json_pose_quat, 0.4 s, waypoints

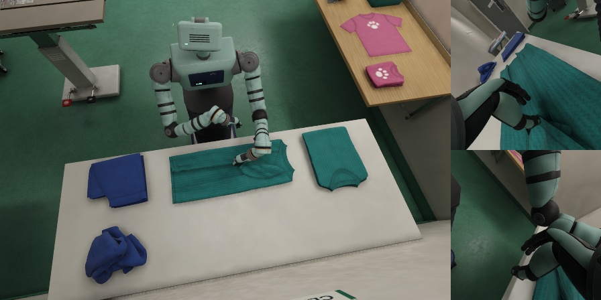R 347 111 67, 0 0 -100, 0 100 0, 34, tips 12 16 104, 18 62 106, 3 62 105. L 571 109 67, 1 0 -100, -9 100 0, 34, tips 13 -16 105, 18 -62 105, 4 -63 105. Base. Camera 917 -29 1147, -37 6 -93, 17 99 0
{"right": {"position": [0.347, 0.111, 0.067], "rotation": [0.002, 0.002, -1.000, 0.000], "gripper": 0.034, "thumb": [0.012, 0.016, 0.104], "index": [0.018, 0.062, 0.106], "middle": [0.003, 0.062, 0.105]}, "left": {"position": [0.571, 0.109, 0.067], "rotation": [0.003, -0.047, 0.999, 0.000], "gripper": 0.034, "thumb": [0.013, -0.016, 0.105], "index": [0.018, -0.062, 0.105], "middle": [0.004, -0.063, 0.105]}, "base": [0.000, 0.000, 0.000]}

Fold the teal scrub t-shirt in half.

{"right": {"position": [0.347, 0.108, 0.068], "thumb": [0.013, 0.016, 0.105], "index": [0.017, 0.063, 0.106], "middle": [0.003, 0.063, 0.105]}, "left": {"position": [0.571, 0.107, 0.067], "thumb": [0.013, -0.015, 0.105], "index": [0.018, -0.063, 0.105]}, "base": [0.017, 0.035, 0.000]}
